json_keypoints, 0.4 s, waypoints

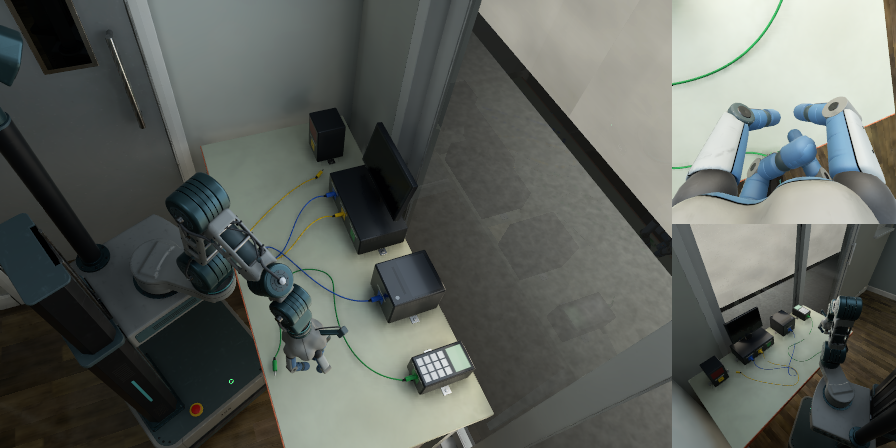R 212 -457 895, 5 -22 -97, -100 -2 -5, 21, tips 0 -20 157, 31 0 157, 0 20 157, 24 0 98. Base. Camera -66 -757 2124, 41 38 -83, 74 -67 5
{"arm": {"points": [206.3, -430.5, 1011.9, 232.9, -456.9, 896.1, 192.0, -457.8, 894.2], "thumb": [0.0, -19.7, 157.4], "index": [30.8, 0.0, 157.1], "middle": [0.0, 20.3, 156.9], "ring": [23.6, 0.0, 98.2]}, "base": [0.0, 0.0, 0.000]}

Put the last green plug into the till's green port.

{"arm": {"points": [164.8, -384.5, 1012.8, 184.0, -398.3, 893.4, 147.6, -379.9, 892.4], "thumb": [0.0, -20.1, 157.4], "index": [31.4, 0.0, 156.7], "middle": [0.0, 20.3, 156.4], "ring": [23.5, 0.0, 98.0]}}
